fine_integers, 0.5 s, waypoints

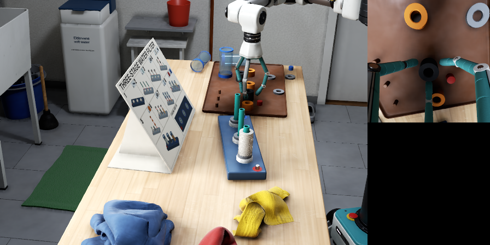R 468 -275 851, 0 0 -100, -47 88 0, 51, tips 0 -31 199, 28 16 200, -28 17 199. Base. Camera 1021 1438 1642, -16 -88 -46, -98 18 0
46834,-27537,85088,7678,-30458,70,5086,0,-3125,19914,2765,1584,19951,-2783,1653,19912,0,0,0

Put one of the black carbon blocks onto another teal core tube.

46836,-27531,85105,7678,-30463,67,3219,0,-2125,19910,1799,1053,19946,-2051,1182,19906,-2,64,1
